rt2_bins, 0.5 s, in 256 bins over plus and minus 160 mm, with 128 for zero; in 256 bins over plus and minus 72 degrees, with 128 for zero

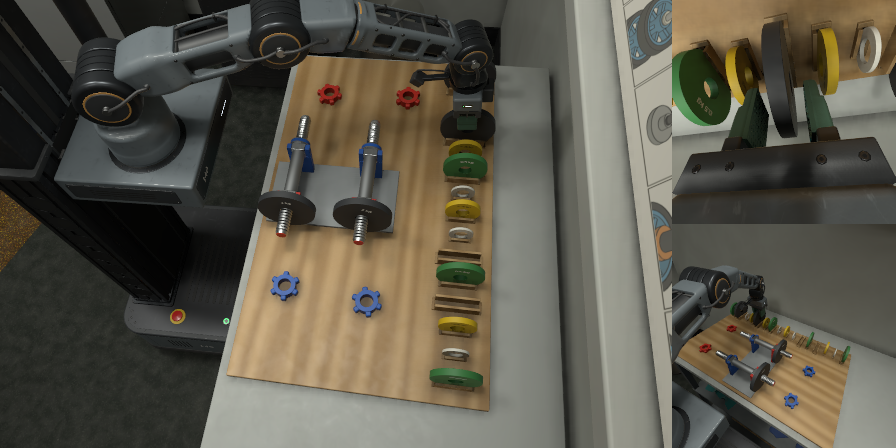R 698 141 107, 12 0 -99, 3 100 0, 38. Base. Camera 575 -585 1006, -12 45 -89, 99 12 -7

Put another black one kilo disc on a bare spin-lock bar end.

0 128 128 127 128 128 128 255 128 128 128
